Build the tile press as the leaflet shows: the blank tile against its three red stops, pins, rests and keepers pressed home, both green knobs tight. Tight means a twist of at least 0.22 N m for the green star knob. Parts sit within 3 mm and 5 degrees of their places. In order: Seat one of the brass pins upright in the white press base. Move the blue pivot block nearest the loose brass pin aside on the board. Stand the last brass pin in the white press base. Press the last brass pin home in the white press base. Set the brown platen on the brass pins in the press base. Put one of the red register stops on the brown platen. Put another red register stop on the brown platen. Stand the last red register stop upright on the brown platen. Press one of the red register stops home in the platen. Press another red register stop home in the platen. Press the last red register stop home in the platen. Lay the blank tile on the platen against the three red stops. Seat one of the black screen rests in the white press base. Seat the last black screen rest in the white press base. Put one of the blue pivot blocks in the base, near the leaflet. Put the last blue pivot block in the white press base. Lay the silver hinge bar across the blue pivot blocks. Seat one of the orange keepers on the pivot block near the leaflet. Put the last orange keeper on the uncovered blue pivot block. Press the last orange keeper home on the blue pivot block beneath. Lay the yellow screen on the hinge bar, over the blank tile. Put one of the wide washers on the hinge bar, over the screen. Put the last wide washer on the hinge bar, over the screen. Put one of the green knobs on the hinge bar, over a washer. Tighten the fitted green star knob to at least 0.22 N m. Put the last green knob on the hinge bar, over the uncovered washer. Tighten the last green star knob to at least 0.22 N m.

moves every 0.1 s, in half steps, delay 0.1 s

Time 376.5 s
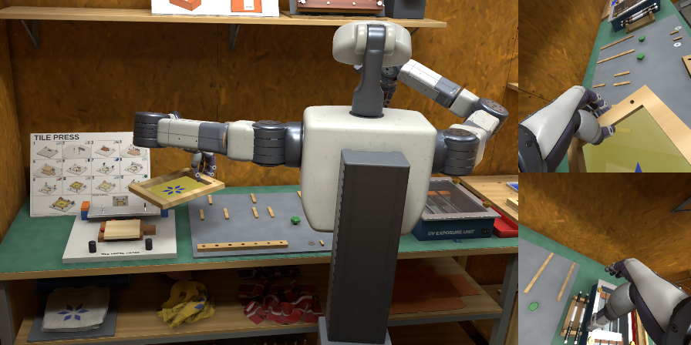C521 R599607701500600500504500600096t515488623i521606624m504606625r487607622l472604602e665591636 L453665691503600493424498435022t516474625i521436625m505437625r487437621l472439609e429598603

L403490483497458504500
L402492482497460504500
L402496482497460504500e488490465
L402502482497460504500e491490471
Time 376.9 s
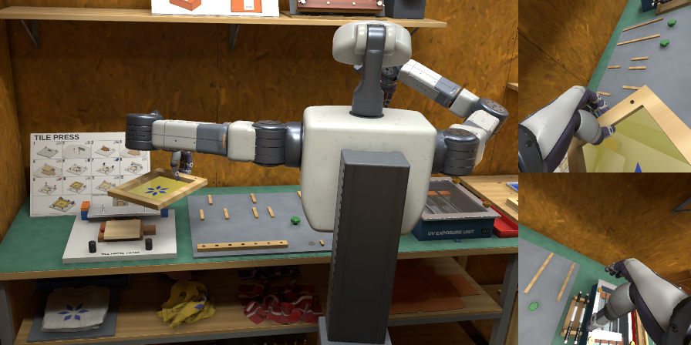C521 R599607701500600500504500600096t515488623i521606624m504606625r487607622l472604602e665591636 L434663688504600493444496417022t516474625i521436625m505437625r487437621l472439609e425597595

L400506483497458504500e493494479
L403508483496460502500e496498484
L403514483496460502500t499471489m500509496
L406522484497460504500
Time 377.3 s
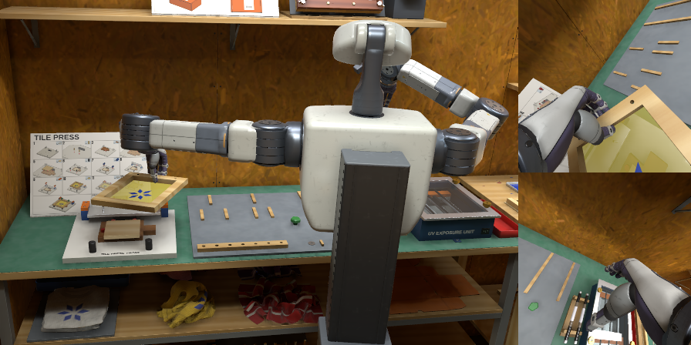C521 R599607701500600500504500600096t515488623i521606624m504606625r487607622l472604602e665591636 L415665684505600493469495405022t516474625i521436625m505437625r487437621l472439609e424596590

L407528483497458504500
L412536483497460504500
L422546485499462503500
L435556489499464503500
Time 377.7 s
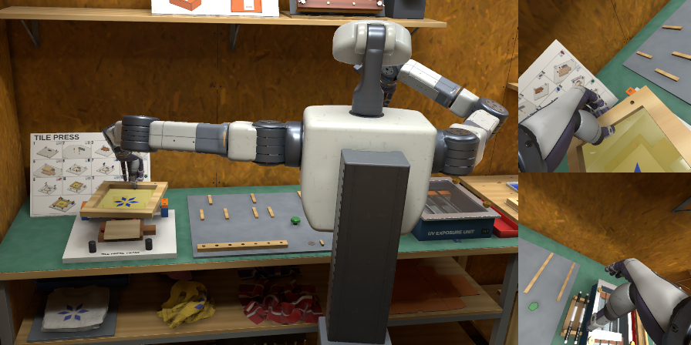C521 R599607701500600500504500600096t515488623i521606624m504606625r487607622l472604602e665591636 L397671681506600493496494400022t515474625i521436625m504437625r487437621l472439609e424597590

L458554493496470502500
L478544496496478502500
L492526497498488501500
hold
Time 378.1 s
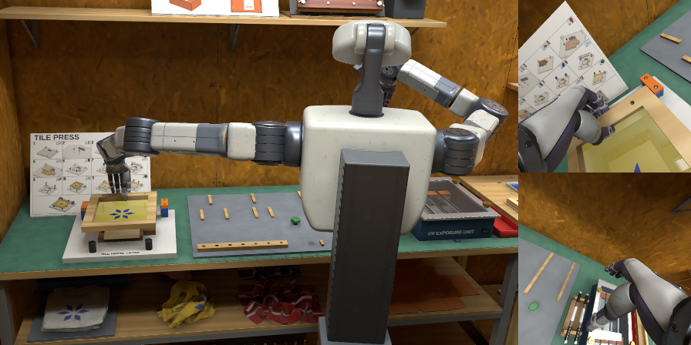C521 R599607701500600500504500600096t515488623i521606624m504606625r487607622l472604602e665591636 L389681680506600494514493401022t515474625i521436625m504437625r487437621l472439609e425600593

hold
hold
hold
hold
L501500502496500500500
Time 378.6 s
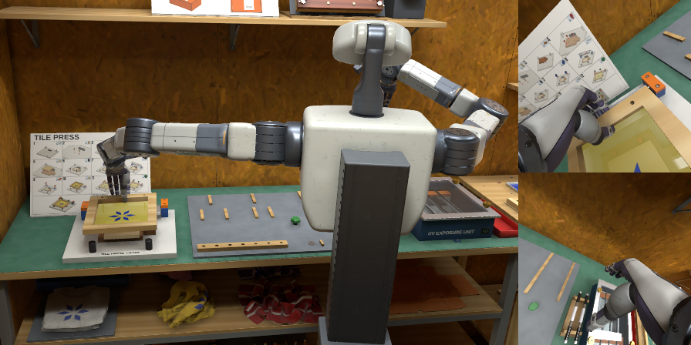C521 R599607701500600500504500600096t515488623i521606624m504606625r487607622l472604602e665591636 L389681680506600494515493401022t515474625i521436625m504437625r487437621l472439609e425601593

L501504502
L503510501494500501500
L503512501
L503512501
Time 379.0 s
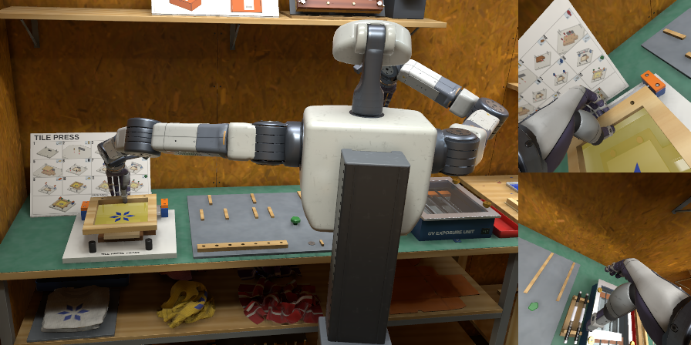C521 R599607701500600500504500600096t515488623i521606624m504606625r487607622l472604602e665591636 L389683680506600492516491402022t515474625i521436625m504437625r487437621l472439609e425601594

L501510502498502501500
L500510500
L500510500
L502510499
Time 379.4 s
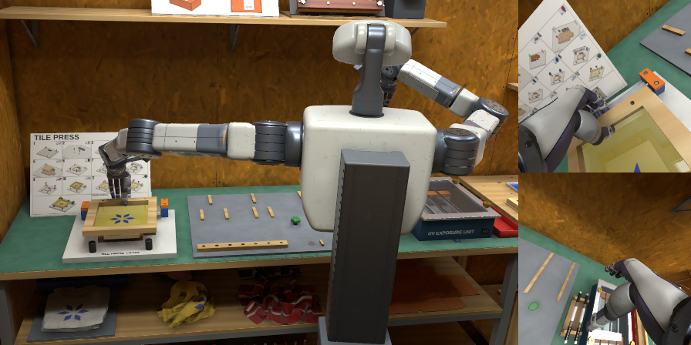C521 R599607701500600500504500600096t515488623i521606624m504606625r487607622l472604602e665591636 L389685680505599491515491402022t515474625i521436625m504437625r487437621l472439609e426602595

L502510499
L502510499
L500510500
L500510500
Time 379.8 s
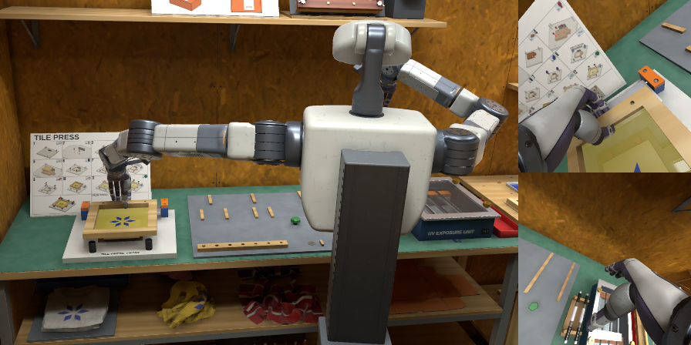C521 R599607701500600500504500600096t515488623i521606624m504606625r487607622l472604602e665591636 L389687680505600491515491402022t515474625i521437625m504437625r487437621l472439609e426603596

L500510500t501471489i499512497r501503499
L500510500
L500510500
L500510500
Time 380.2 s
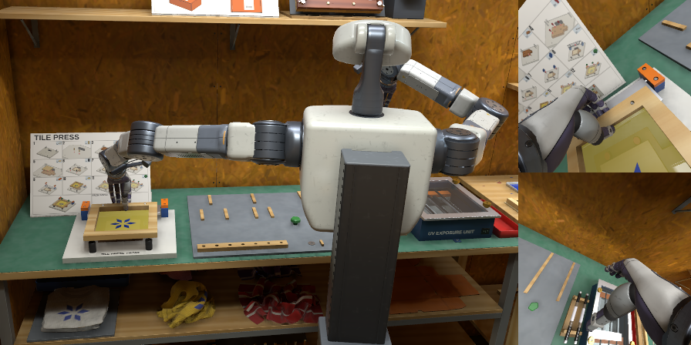C521 R599607701500600500504500600096t515488623i521606624m504606625r487607622l472604602e665591636 L389689680505599491515491402022t515474625i521436625m504437625r488437621l472439609e427604597

L500510500
hold
hold
L502500499
